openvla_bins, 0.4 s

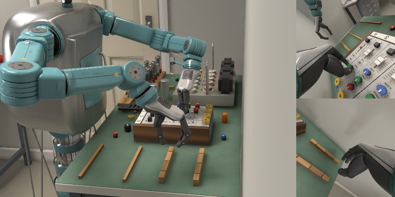R 66 120 1104, 5 93 36, 97 4 -23, 30, tips 15 24 124, 24 69 126, 6 69 125. L 131 34 1393, 6 93 35, 30 -35 88, 4, tips 15 -32 124, 16 -58 126, 7 -44 63. Base. Camera 643, -6 -93 -36

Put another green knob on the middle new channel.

128 128 128 128 128 128 79 128 128 128 128 128 128 128 128 128 129 134 130 128 128 128 0 128 128 128 128 128 128 128 128 128 128 128 128
